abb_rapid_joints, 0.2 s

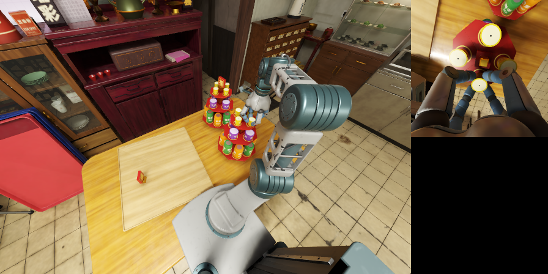R joints 89 -54 0 107 -1 73 84, 330 -346 1043, 0 0 -100, -46 -89 0, 28, tips 0 -23 157, 22 0 157, 0 24 157, -24 0 157. Torso joints 579. Base. Camera 5 124 1545, 54 -32 -78, -51 -86 0
MoveAbsJ [88.7,-54.2,0.0,106.7,-0.7,73.2,83.6], vmax, fine, tool0;
g_MoveTo 27.7;
Set_thumb [0.0,-22.9,156.6];
Set_index [22.3,0.0,157.3];
Set_middle [0.0,23.8,157.0];
Set_ring [-24.1,0.0,157.1];
Set_torso [578.9];
Set_base [0.0,0.0,0.0];

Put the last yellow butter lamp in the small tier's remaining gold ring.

MoveAbsJ [88.7,-54.3,0.2,107.1,-0.7,72.6,83.5], vmax, fine, tool0;
g_MoveTo 13.1;
Set_thumb [0.0,-19.9,155.6];
Set_index [16.3,0.0,154.3];
Set_middle [0.0,18.8,155.0];
Set_ring [-18.1,0.0,155.1];
Set_base [0.3,0.0,0.0];
